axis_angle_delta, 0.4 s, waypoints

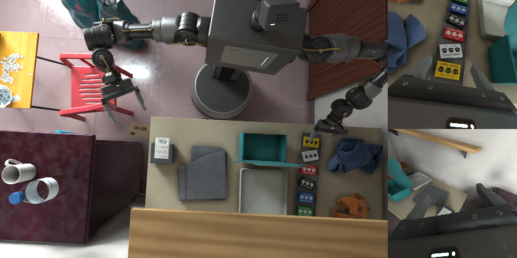R 464 -421 448, 81 53 -23, 58 -72 38, 110. L 402 504 101, 73 2 -68, 3 -100 0, 92. Base. Camera 536 -162 1235, -7 -1 -100, -17 99 0

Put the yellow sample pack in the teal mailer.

left position: 0.5 0.1 -7.9; rotation: 0.03 0.01 1.00 0.5
